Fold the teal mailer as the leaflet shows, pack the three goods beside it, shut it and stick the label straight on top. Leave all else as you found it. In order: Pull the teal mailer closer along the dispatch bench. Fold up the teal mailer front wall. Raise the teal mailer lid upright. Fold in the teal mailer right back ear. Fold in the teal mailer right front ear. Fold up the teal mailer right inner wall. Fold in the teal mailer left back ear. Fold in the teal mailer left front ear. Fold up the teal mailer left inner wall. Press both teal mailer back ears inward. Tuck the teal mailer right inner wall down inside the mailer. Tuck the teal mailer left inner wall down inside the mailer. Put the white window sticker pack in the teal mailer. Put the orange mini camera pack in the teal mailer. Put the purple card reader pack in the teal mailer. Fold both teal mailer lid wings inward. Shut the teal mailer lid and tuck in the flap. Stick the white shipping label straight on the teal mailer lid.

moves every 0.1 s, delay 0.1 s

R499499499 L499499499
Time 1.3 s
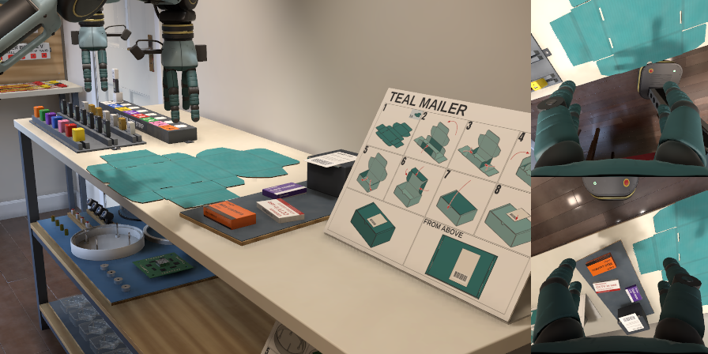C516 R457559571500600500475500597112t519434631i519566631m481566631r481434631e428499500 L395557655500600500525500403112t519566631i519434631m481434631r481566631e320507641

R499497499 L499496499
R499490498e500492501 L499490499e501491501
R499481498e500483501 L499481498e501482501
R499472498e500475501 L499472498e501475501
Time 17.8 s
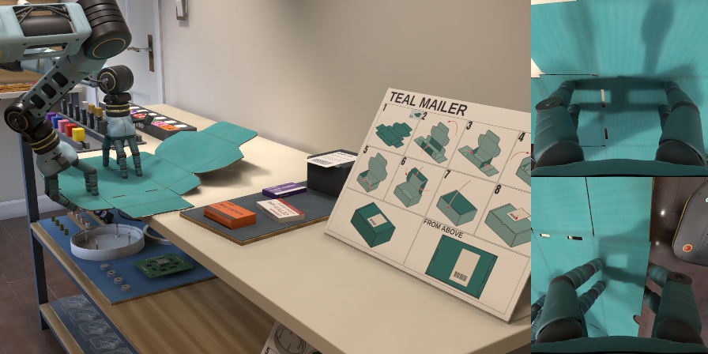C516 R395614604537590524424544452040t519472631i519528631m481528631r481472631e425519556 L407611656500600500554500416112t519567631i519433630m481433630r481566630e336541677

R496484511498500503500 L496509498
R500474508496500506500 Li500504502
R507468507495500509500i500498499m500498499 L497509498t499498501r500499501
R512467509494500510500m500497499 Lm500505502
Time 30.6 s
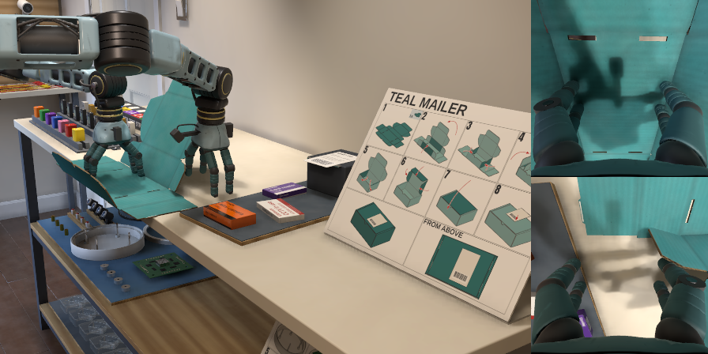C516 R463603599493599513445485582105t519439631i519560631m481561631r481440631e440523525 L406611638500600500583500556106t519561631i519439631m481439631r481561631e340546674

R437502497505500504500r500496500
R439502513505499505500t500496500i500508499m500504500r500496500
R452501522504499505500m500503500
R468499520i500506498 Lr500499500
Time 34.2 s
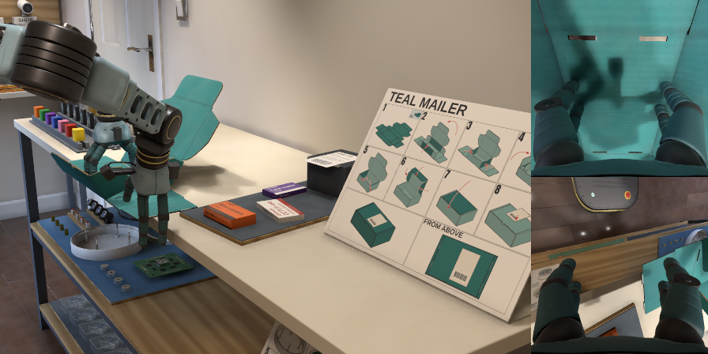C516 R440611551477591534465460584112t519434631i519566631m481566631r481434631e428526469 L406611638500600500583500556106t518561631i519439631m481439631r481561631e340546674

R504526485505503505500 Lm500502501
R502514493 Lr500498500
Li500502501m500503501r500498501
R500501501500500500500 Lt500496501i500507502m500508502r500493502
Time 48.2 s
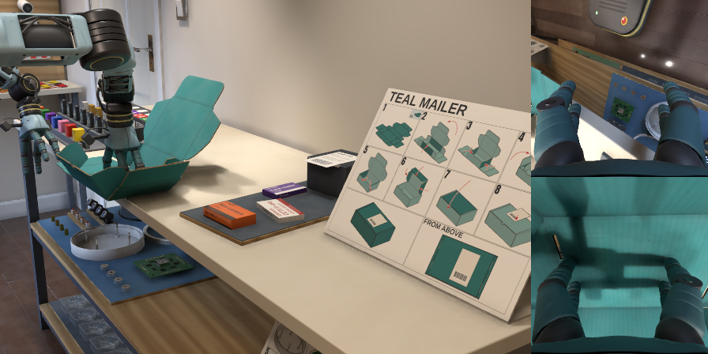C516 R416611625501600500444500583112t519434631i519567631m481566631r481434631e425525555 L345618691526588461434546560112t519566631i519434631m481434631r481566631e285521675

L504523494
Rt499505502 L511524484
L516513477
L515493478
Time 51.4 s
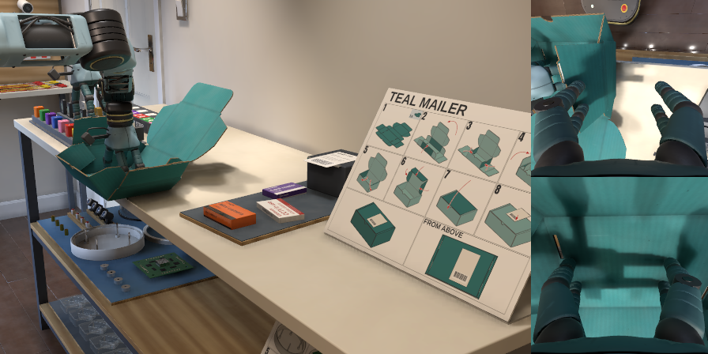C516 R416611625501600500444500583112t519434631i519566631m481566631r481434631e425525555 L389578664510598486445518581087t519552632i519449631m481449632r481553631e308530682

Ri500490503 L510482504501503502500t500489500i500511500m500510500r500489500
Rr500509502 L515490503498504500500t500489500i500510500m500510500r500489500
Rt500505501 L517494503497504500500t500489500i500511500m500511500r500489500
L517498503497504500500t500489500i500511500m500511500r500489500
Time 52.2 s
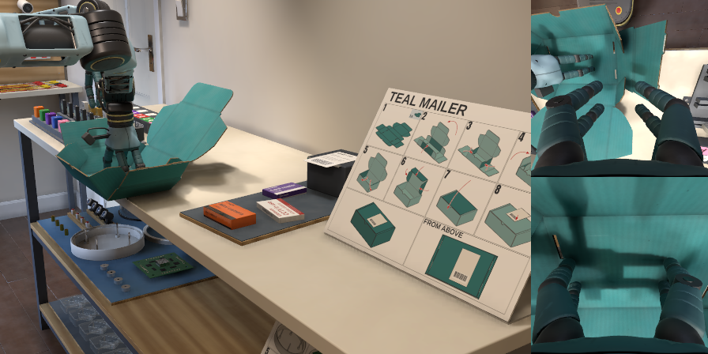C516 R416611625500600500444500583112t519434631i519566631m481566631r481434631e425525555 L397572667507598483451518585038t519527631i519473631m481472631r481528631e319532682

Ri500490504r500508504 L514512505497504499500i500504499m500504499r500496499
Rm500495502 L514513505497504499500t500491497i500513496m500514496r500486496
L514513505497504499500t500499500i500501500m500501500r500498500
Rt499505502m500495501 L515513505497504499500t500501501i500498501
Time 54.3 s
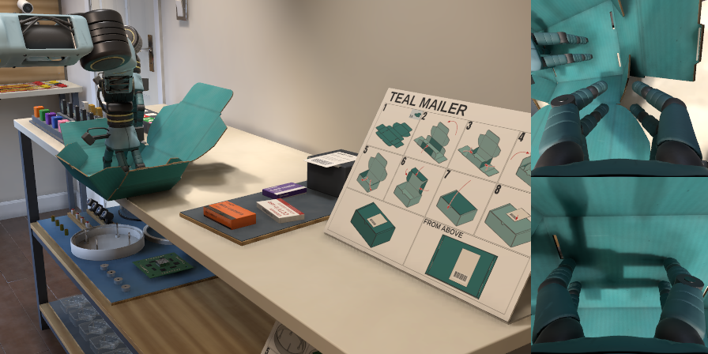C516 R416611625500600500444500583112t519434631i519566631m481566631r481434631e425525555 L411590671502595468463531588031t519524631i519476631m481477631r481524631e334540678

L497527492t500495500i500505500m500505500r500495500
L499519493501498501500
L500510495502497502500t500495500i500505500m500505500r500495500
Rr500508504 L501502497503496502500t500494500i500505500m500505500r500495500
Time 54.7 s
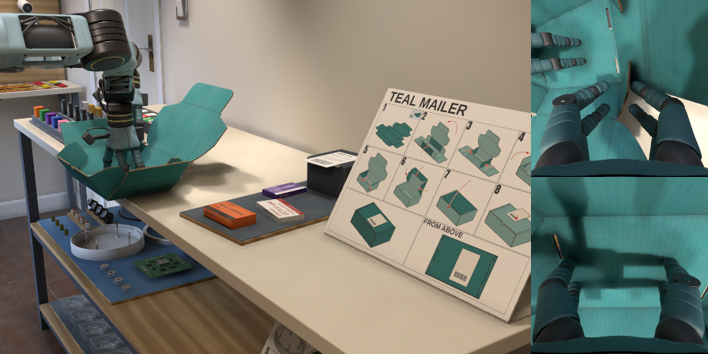C516 R416611625500600500444500583112t519434631i519566631m481566631r481434631e425525555 L410598669502595468462530587024t519520631i519480631m481480631r481520631e334542677

L501500497504496502500t500495500i500505500m500505500r500495500
L501499498504496502500t500494500i500505500m500505500r500495500
L501499498503496502500t500494500i500505500m500505500r500495500
Ri500491503 L501499497503496502500t500494500i500505500m500505500r500495500
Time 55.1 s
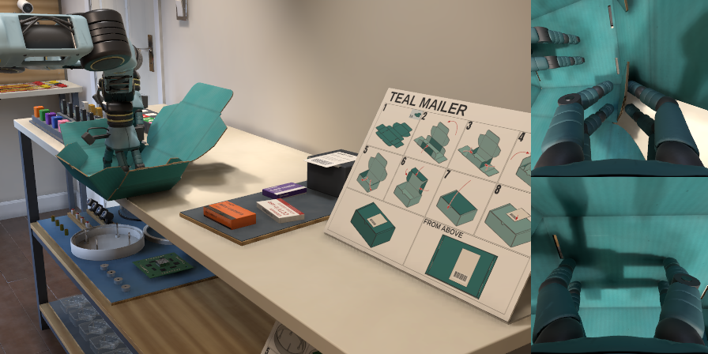C516 R416611625500600500444500583112t519434631i519566631m481566631r481434632e425525555 L410599668501596472457525587012t519514631i519485631m481485631r481515631e334542677

L501500497503496502500t500494500i500505500m500505500r500495500
L501500498502497502500t500494500i500505500m500505500r500495500
Rr500509502 L501500499t500496500i500505500m500505500r500495500
Lt500500499i500505500m500500499r500495500
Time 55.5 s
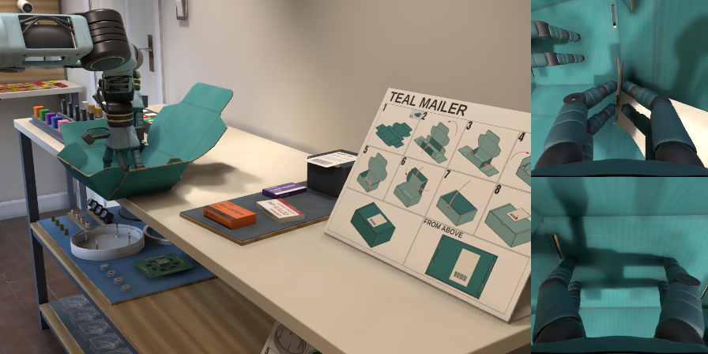C516 R416611625501600500444500583112t519434631i519566631m481566631r481434632e425525555 L411598668500597475453522585001t519508632i519491631m481489632r481509631e335542677

R500506497500499501500 Lt500495498i500504498m500505498r500496498
R502488495502496504500 L500502500t500489495i500512494m500513494r500489494
R506467492504493507500 Lt500484492i500518489m500521489r500483489
R514448490507491510500i500493502m500497501 L500502499t500484492i500521488m500523488r500482489
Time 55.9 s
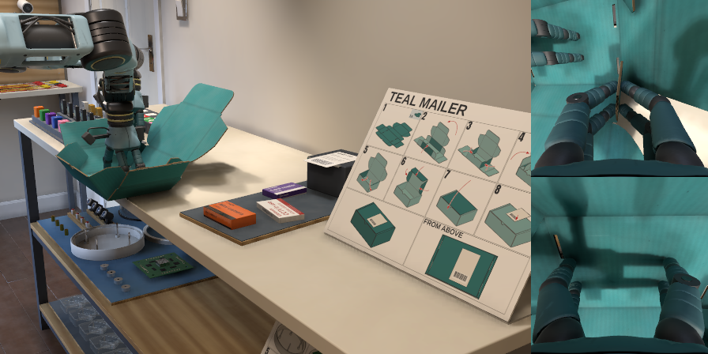C516 R416610624498600501443498582108t519437632i519561633m481564632r481438632e427523552 L411599668499597475453522585000t519506631i519492631m481490631r481505630e335542677

R521441489507491511500t500504499i500498498m500496499r500504499
R531446490507491511500t500508499i500495497m500491499r500507498 Lr500483490
R541455491507491511500t500508499 Li500521488
R550470490507491511500t500509499i500493498m500491499r500507498
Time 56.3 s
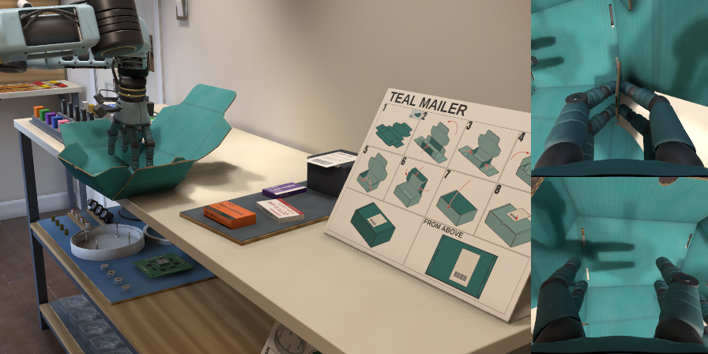C516 R423591621486599509435484575095t519444632i519555632m481557632r481446632e434517541 L411599668499597475453522585000t519506631i519492631m481492631r481505630e335542677

R556483488507491511500t500510499i500490499m500490499r500509499
R561497485507491511500t500510500i500489500m500490500r500511500
R560505485507491510500t500511500i500488500m500489500r500512500
R543508488505494507500t500512500i500488500m500488500r500512500
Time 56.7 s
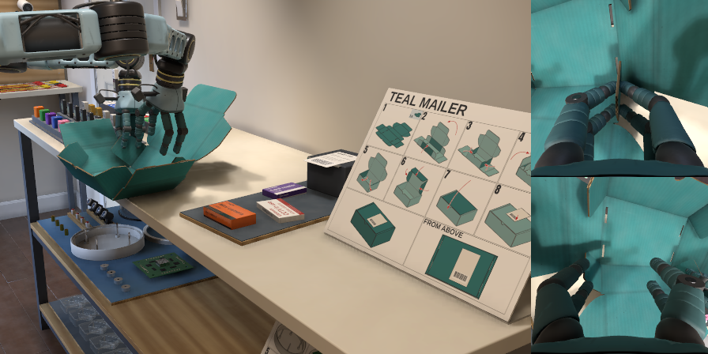C516 R443585618471595514431469565073t519456631i519545631m481546631r481456631e436523537 L411599668499597475453522585000t519506631i519492630m481492631r481505630e335542677

Rt500511500i500488500m500489500r500511500
Rt500512500i500488500m500489500r500512500
Rt500511500i500488500m500488500r500512500
Rt500506500i500495500m500489500r500505500
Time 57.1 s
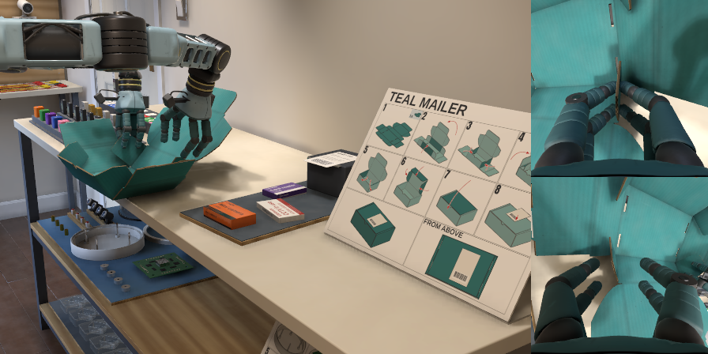C516 R451587616466593516430464561045t519470631i519532631m481533631r481469631e436525538 L411599668499597475452522585000t519506631i519492630m481492631r481505630e335542677

Rt500504500i500495500m500494500r500505500
Rt500502499m500498499r500503499
R501501500501499500500i500498500m500498500r500502500
R505505503501496501500t500501500i500498500r500502500
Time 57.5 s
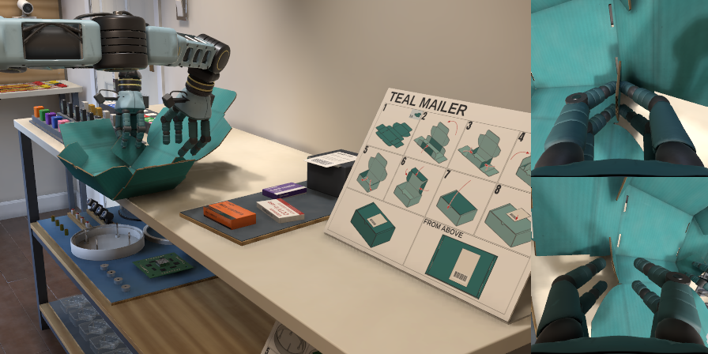C516 R451587616467593516430464562034t519476631i519526631m481526631r481475631e436525538 L411599668499597475453522585000t519506631i519492630m481492631r481505630e335542677

R507510505502494502500m500498500r500501500
R501518504501495502500
R495523502501497501500
R490527499
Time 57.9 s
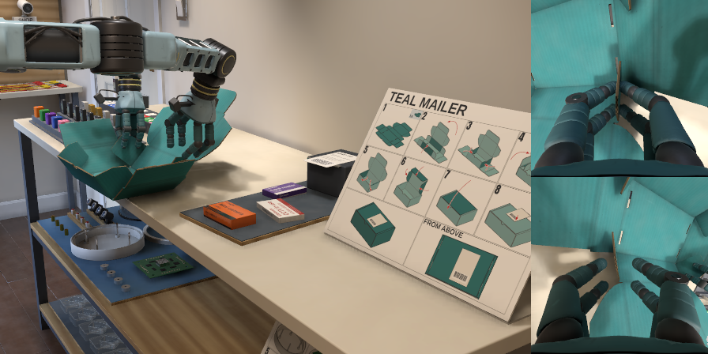C516 R452591617464592515427462557032t519476631i519524631m481524631r481476631e433529544 L411599668499597475453522585000t519506631i519492630m481492631r481505630e335542677

R490525499500500499500t500505500i500495500m500495500r500505500
R492517499499502499500
R494507500498503498500t500505500i500495500m500495500r500505500
R496501499497504498500t500506500i500495500m500495500r500505500
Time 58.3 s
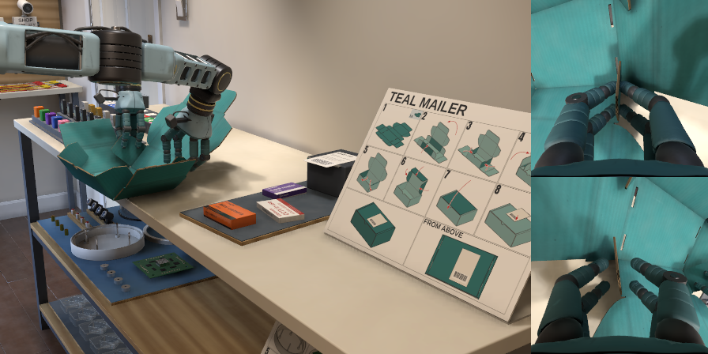C516 R449599618464592515427462558024t519480631i519521631m481520631r481480631e432532544 L411599668499597475452522585000t519506631i519492630m481492631r481505630e335542677

R497499499497504497500t500505500i500495500m500495500r500505500 Lt500486493i500522487r500483491
R498499500497504497500t500506500i500495500m500495500r500505500
R498498500497504497500t500506500i500495500m500495500r500505500
R497498500497504498500t500506500i500495500m500495500r500505500
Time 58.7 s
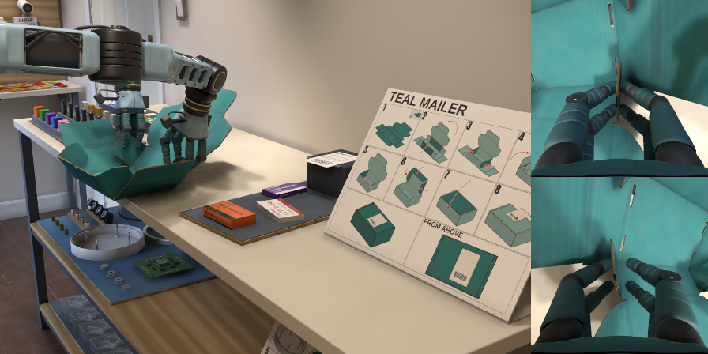C516 R449599618468594513429467562013t519486631i519515631m481515631r481485631e433530544 L411599668499597475453522585000t519506631i519493630m481492631r481505630e335542677

R497498500497504498500t500506500i500495500m500495500r500505500
Rt500506500i500495500m500495500r500505500
Rt500505500i500495500m500495500r500505500
Rt500501500i500495500m500499500r500505500
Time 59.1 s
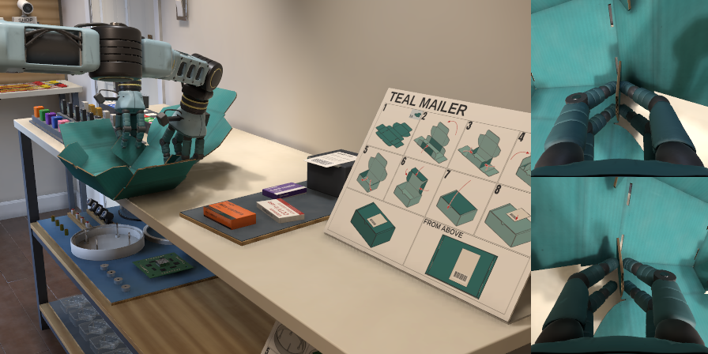C516 R448599618470595511431470566001t519493632i519510631m481510631r481490631e432530544 L411599668499597475453522585000t519506631i519493630m481492631r481505630e335542677

R499500498501501498500t500503499i500498499m500498499 L499501497502500499500
R495501496503503492500t500508496i500490495m500489495r500508496 L496501495506499495500
R490501495505505485500t500514493i500483491m500481491r500515492 L493501491512498490500
R485501493508507478500t500517491i500477487m500476487r500519488 L489502487517497484500
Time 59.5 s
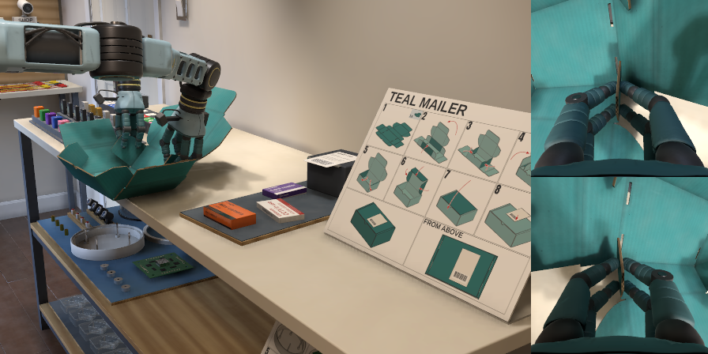C516 R447599618476596513431473567000t519494631i519509631m481510631r481494631e435527539 L411599668503598479453520586000t519506631i519493630m481492631r481505630e331542678

R482502492510508474500t500516492i500478488r500518489 L487503485519496480500
R480504492513509473500t500515492r500517490 L487506484520496478500
R480506492513509476500 L488508484518496479500
R481509493511508481500e501488494 L490510485514497484500
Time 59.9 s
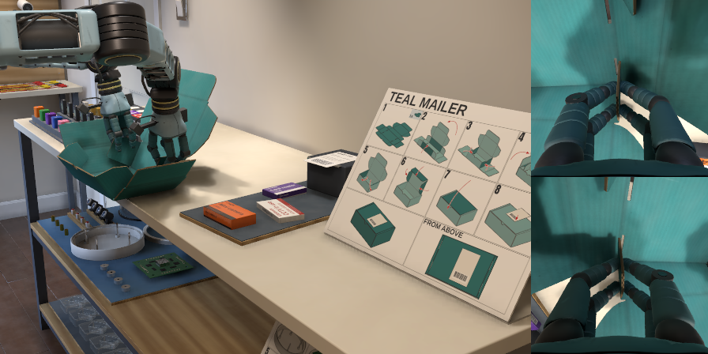C516 R442599616508596526431486571000t519495631i519508631m481508631r481495630e439517530 L407599664525597502452511587000t519506631i519493630m481492630r481506630e317540680

R484511494508506487500e502505495 L492512487508498490500e485500500
R487514495e503517494 L493515489504500495500
R490515495502499498500m500480489e503519494 L494516491501502499500
R493514496 Li500521489r500480490
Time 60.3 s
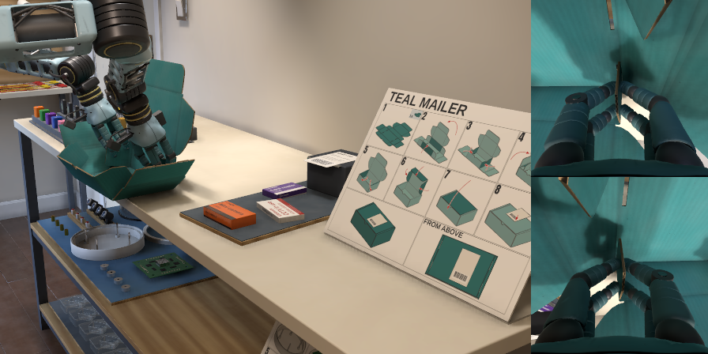C516 R438601615525590535434489575000t518495631i519508631m481507630r481494629e439519528 L404601661538591514451508587000t519506631i519492630m481494629r481507630e313539680

R496511498498498502500 L497511496498502503500t500490495i500514493m500512494r500486493
L499506499497501505500t500498499i500504498m500502499r500496498
L499503500496500507500t500502500i500499499m500498500r500501500
R499507500 L499501499496499508500t500504500i500497499m500496500r500503500
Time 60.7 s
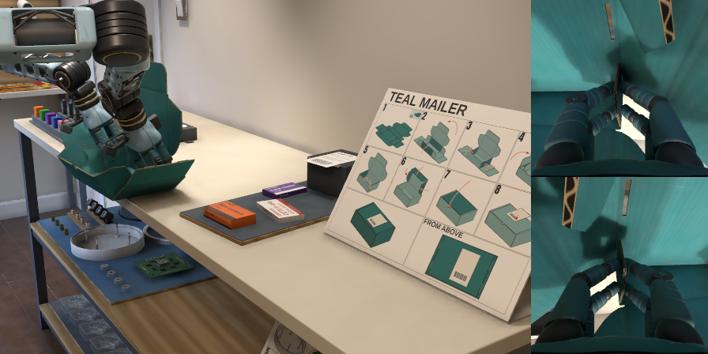C516 R437602614525590536433489574000t518495631i519509631m481507630r481494628e440520527 L403603660537592513452508587000t518506631i519491631m481493629r481508629e313540680

L498500499497499508500t500508500i500494500m500493501r500506501
L496499499497498507500t500522500i500480500m500479501r500521501
L495499499497498507500t500526500i500475501m500474502r500530501
L495499499497498506500i500480500m500479501r500521501
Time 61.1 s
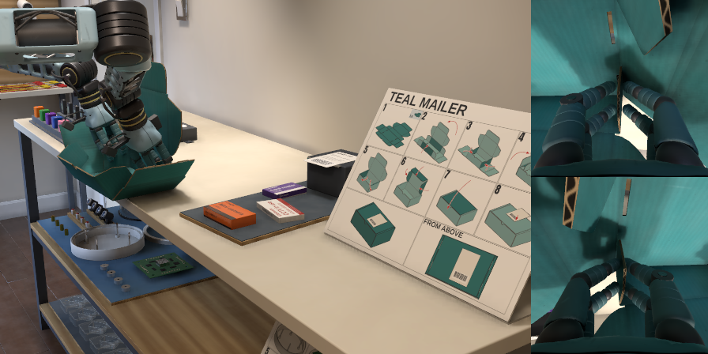C516 R437602614525590536433489574000t518495631i519509631m481507630r481494628e440520527 L402603659529595510449507586024t518521631i519480631m481481631r481520631e316540680

L494498500498498506500t500512500r500511500
L494496500498498506500t500506500
L494495500498498507500t500504500
L494493500497498507500t500502500
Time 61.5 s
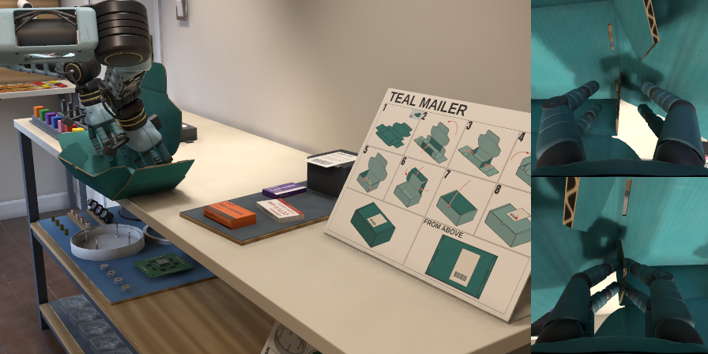C516 R437602614525590536433489574000t518495631i519509631m481507630r481494628e440520527 L400602659521597507447505585056t518537631i519465631m481465631r481536631e317540680

L494492500498498506500t500499500
L494491500498498506500t500498500
L493492499498498506500
L493492499497498506500
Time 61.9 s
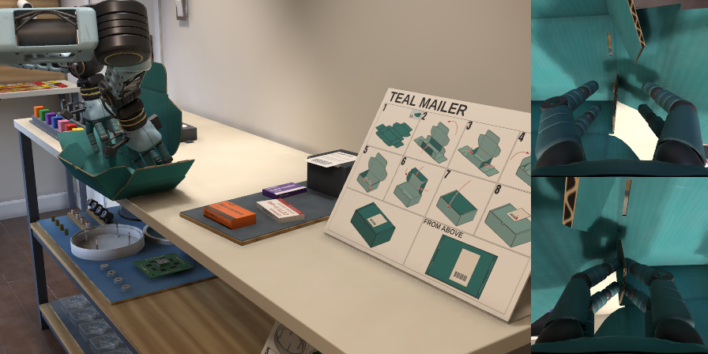C516 R437602614525590536433489574000t518495631i519509631m481507630r481494628e440520527 L398599659514599505445503583056t518537631i519464631m481465631r481536631e318539680

L492492499497498506500
L490491497497498507500
L488491495498498507500
L486492494498498507500
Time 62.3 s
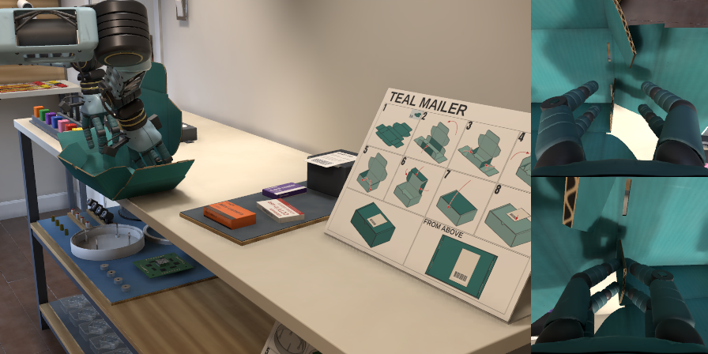C516 R437602614525590536433489574000t518495631i519509631m481507630r481494628e440520527 L395596659506600502442502582055t518536631i519464631m481465631r481536631e319538681

L486493494498498506500
hold
L495498498
hold
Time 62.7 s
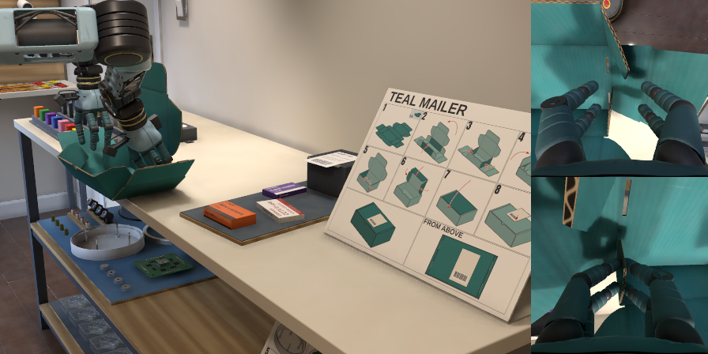C516 R437602614525590536433489574000t518495631i519509631m481507630r481494628e440520527 L391594657501600500441500581055t518536631i519464631m481465631r481536631e318537681

hold
L500500500
hold
Lt500498500i500502500m500502500r500498500
L500510499t500495500i500505500m500505500r500495500
L501525499
L501528498t500495500i500505500m500505500r500495500
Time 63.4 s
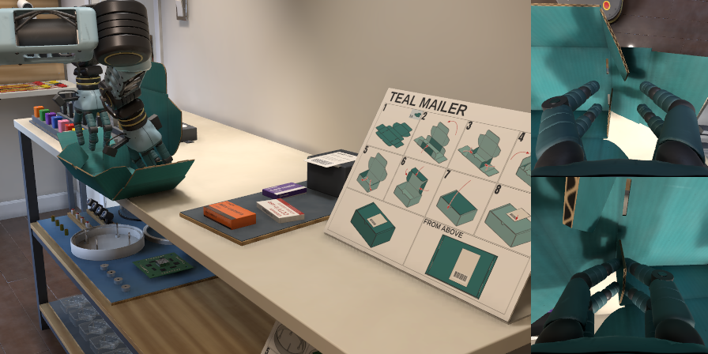C516 R437602614525590536433489574000t518495631i519509631m481507630r481494628e440520527 L391597657500600500441500580049t518532631i519468631m481468631r481533631e318538681

L502521498t500495500i500505500m500505500r500495500
L501509498t500495500i500505500m500505500r500495500
L501503498t500495500i500505500m500505500r500495500
L501500498t500495500i500505500m500505500r500495500
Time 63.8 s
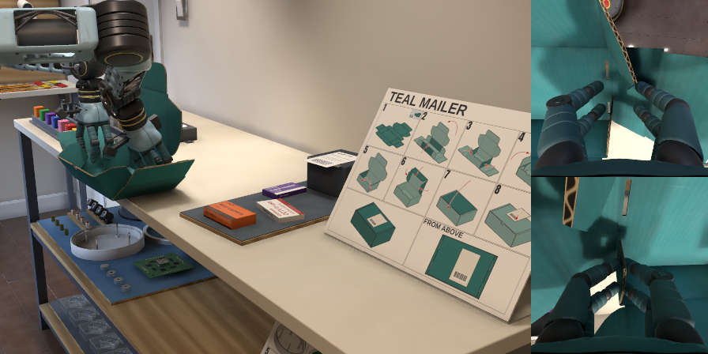C516 R437602614525590536433489574000t518495631i519509631m481507630r481494628e440520527 L391603656500600500441500580038t518527631i519473631m481473631r481528631e319540680

L502499498t500495500i500505500m500505500r500495500
L502498498t500495500i500505500m500505500r500495500
L502498499t500495500i500505500m500505500r500495500
L502498499t500495500i500505500m500505500r500495500
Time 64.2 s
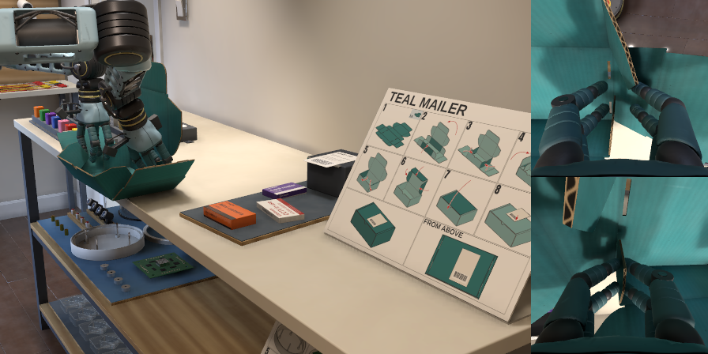C516 R437602614525590536433489574000t518495631i519509631m481507630r481494628e440520527 L392602655500600500441500581026t518521631i519478631m481479631r481522631e320541680

L502498499t500495500i500505500m500505500r500495500
L502498498t500495500i500505500m500505500r500495500
L502499498t500495500i500505500m500505500r500495500
L502499498t500495500i500505500m500505500r500495500
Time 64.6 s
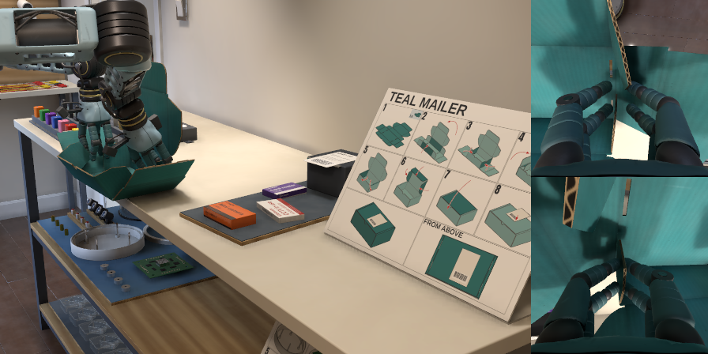C516 R437602614525590536433489574000t518495631i519509631m481507630r481494628e440520527 L393602655500600500441500581015t518515631i519484631m481485631r481516631e321541680

L502499498t500495500i500505500m500505500r500495500
Lt500495500i500505500m500505500r500495500
L501500498t500495500i500505500m500505500r500495500
L501500498t500494500i500505500m500505500r500495500
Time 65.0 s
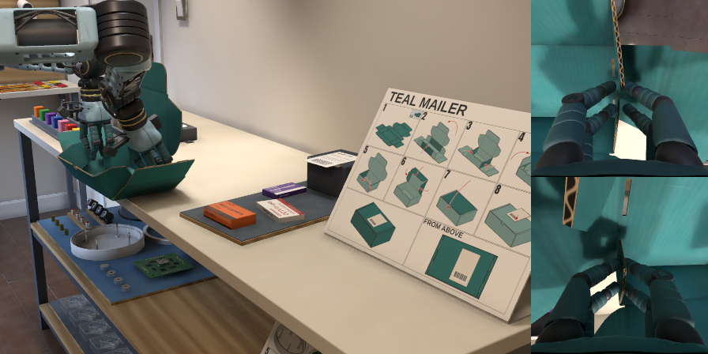C516 R437602614525590536433489574000t518495631i519509631m481507630r481494628e440520527 L393601654500600500441500580004t518510631i519489631m481490631r481511631e321541680

Lt500494500i500505500m500506500r500495500
Lt500499500i500502500m500501500r500495500
Lt500496498i500507497m500506497r500494497
Lt500491495i500514493m500513493r500487493
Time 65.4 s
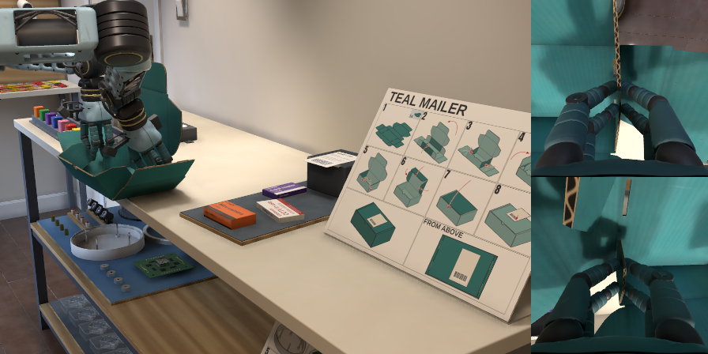C516 R437602614525590536433489574000t518495631i519509631m481507630r481494628e440520527 L394601654500600500441500580000t518507632i519491632m481492632r481508632e322541680

Lt500487493i500520489m500520489r500481489
Lr500482490
hold
L500501500
L501502500m500518490
L501504501
L502506502
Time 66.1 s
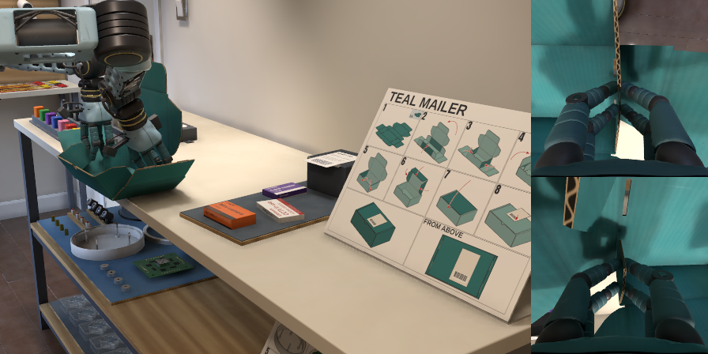C516 R437602614525590536433489574000t518495631i519509631m481507630r481494628e440520527 L394602654500600500441500581000t518506631i519492631m481493631r481507631e322541680

L503508503
L504509503
L503509503
hold
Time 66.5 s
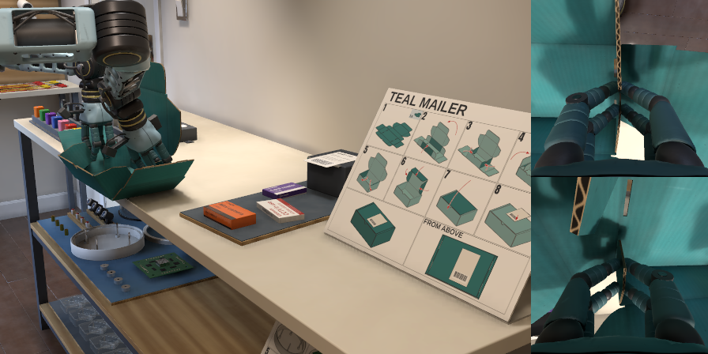C516 R436602614525590536433489574000t518495631i519509631m481507630r481494628e440520527 L394602654501600501441500581000t518506631i519493630m481494630r481507630e322542679

hold
L501508502
R499506501t500511495i500483492m500485493r500514494 L500508501
R499503500t500504498i500494497m500495498r500505498
R499499500t500499500i500501500m500501500r500499500e501505497
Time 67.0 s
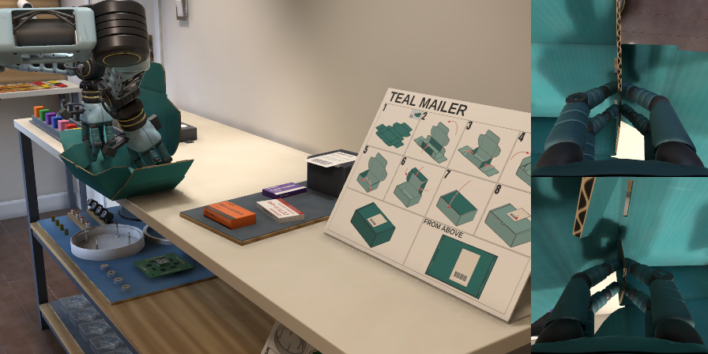C516 R436602613525590536433489574000t518495631i519509632m481508630r481494628e440520527 L394602654501600501441500581000t518506631i519493630m481494630r481507630e322542679

R500498500t500497500i500503500m500503500r500497500e501505496
R500496499t500500499i500500499m500500499r500499500e501502496
R499482496499500502500t500498500i500501500m500502500r500499500e501489493
R497466491500500504500t500489500i500508500m500509501r500490501 Le501501500
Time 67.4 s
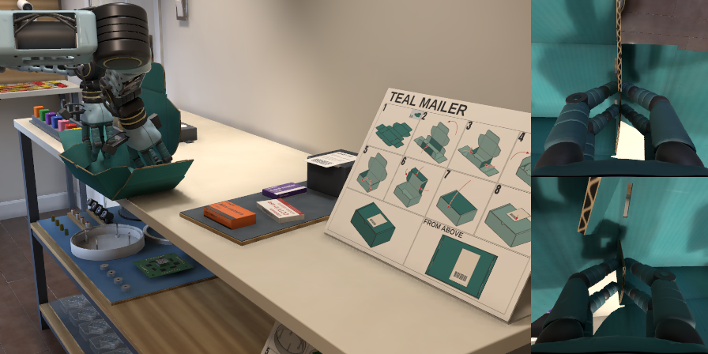C516 R436601613523591534433489573002t518493631i519511631m481510630r481491629e440520526 L394603654501600501441500581000t518506631i519493630m481494630r481507630e322542679

R497455480500500508500t500475500i500520500m500525501r500477502
R498453468500500513500t500474500i500522500m500524501r500476502
R503460456501500517500t500483500m500516500r500483501
R509468449501500520500
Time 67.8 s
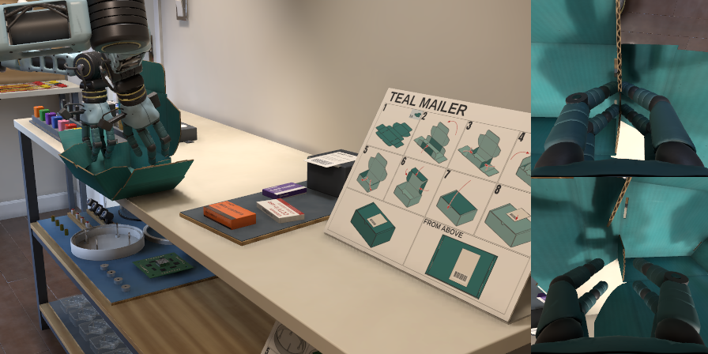C516 R435586604512593535435480573048t518467631i519531632m481532631r481470631e441513512 L394603654501600500441500581000t518506631i519493630m481494630r481507630e322542680

R519480445501499521500t500499500
R527491444501499522500r500498500
R533501444501499522500
R534508446502500521500
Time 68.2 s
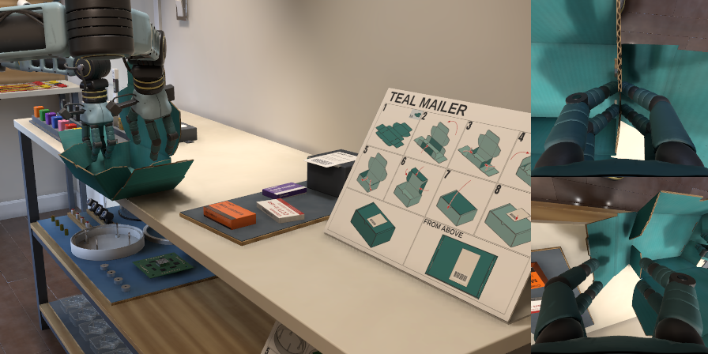C516 R442581585489592537441464572052t518466631i519534632m481534631r481467631e439517490 L394603654501600500441500581000t518506631i519493630m481494630r481507630e322542680

R530517455506500520500
R524526465509499518500
R516536478513499516500
R509540487515500514500
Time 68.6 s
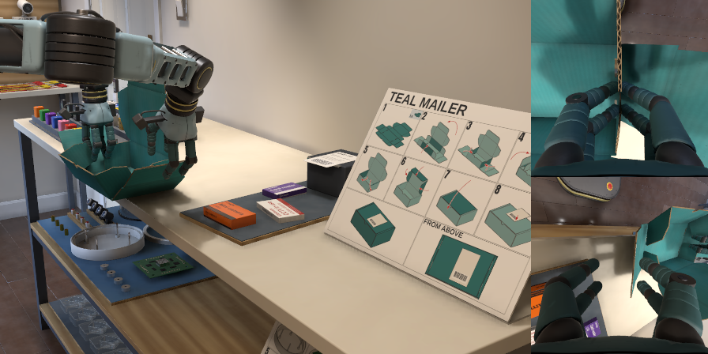C516 R451588572468583545451445567052t518466631i519534632m481534631r481466631e435524481 L394603654501600501441500581000t518506631i519493630m481494630r481507630e322542680

R504531494512501509500
R502517498
hold
hold
